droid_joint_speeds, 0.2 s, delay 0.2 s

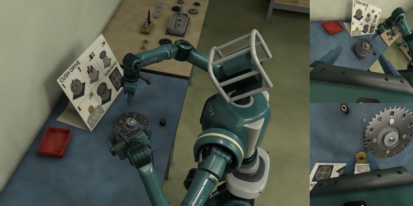R joints 100 13 -83 76 -83 101 -129, 497 -19 1031, 1 1 -100, -24 97 1, 34. L joints 20 69 31 118 -65 87 7, 376 318 1172, 54 -68 -50, -63 -72 30, 110. Torso joints 348. Base. Camera 4 1147 2168, 23 -70 -67, -94 -35 5

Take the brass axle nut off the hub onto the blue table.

[-0.03, 0.23, -0.05, -0.02, -0.05, -0.03, 0.48, 1.00, 0.00, 0.00, 0.00, 0.00, 0.00, 0.00, 0.00, 0.00, 0.000, 0.000, 0.000, 0.00]
